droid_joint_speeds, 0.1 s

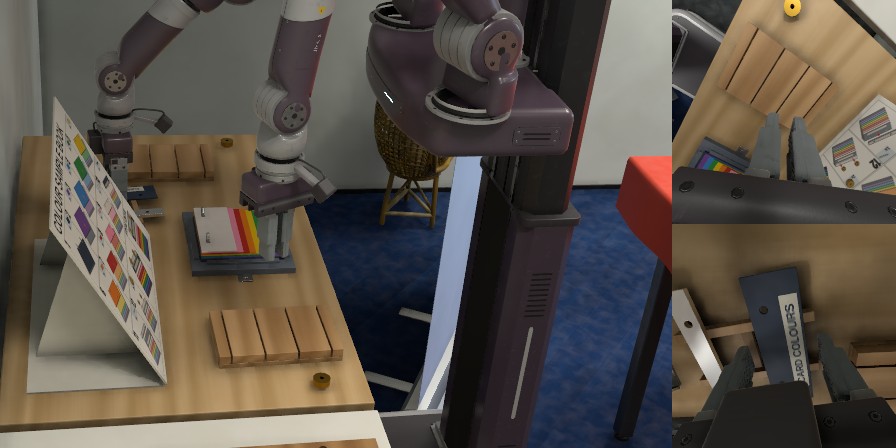R joints -3 79 19 40 0 42 -5, 577 -165 26, 0 0 -100, 13 -99 0, 68. L joints 19 32 23 113 -1 12 -84, 366 295 168, 0 0 -100, 91 42 0, 13. Torso joints 829. Base. Camera 627 1668 996, -22 -85 -49, -98 20 9

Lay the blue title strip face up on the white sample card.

[0.00, 0.00, 0.00, 0.00, 0.00, 0.00, 0.00, 0.31, 0.00, 0.00, 0.00, 0.00, 0.00, 0.00, 0.00, 0.86, 0.000, 0.000, 0.000, 0.00]
